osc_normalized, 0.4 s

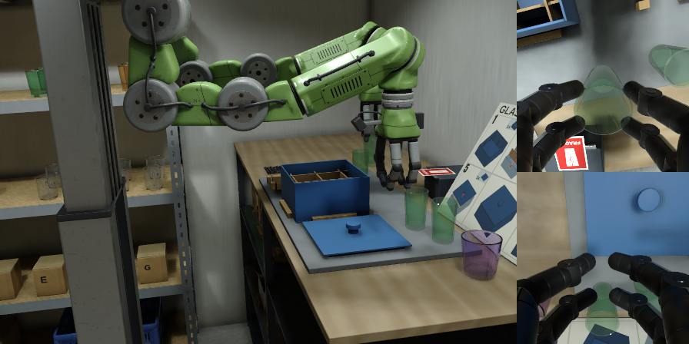R 525 -262 153, 0 0 -100, -3 100 0, 10, tips 18 -13 146, 18 13 146, -18 13 146, -18 -14 147. L 614 119 169, 1 0 -100, 23 97 0, 33, tips 19 25 146, 18 -24 146, -18 -24 146, -18 25 146. Base. Camera 134 -1187 452, 12 96 -26, 99 -14 -5

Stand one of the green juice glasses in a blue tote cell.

[-0.002, 0.000, 0.001, 0.000, 0.000, 0.000, 0.84, 0.000, 0.000, 0.000, 0.000, 0.000, 0.000, 0.000, 0.000, 0.000, 0.000, 0.000, 0.000, -0.421, -0.244, 0.232, 0.001, -0.003, 0.185, 0.71, 0.000, 0.000, 0.000, 0.000, 0.000, 0.000, 0.000, 0.000, 0.000, 0.000, 0.000, 0.000, 0.000, 0.000, 0.000]
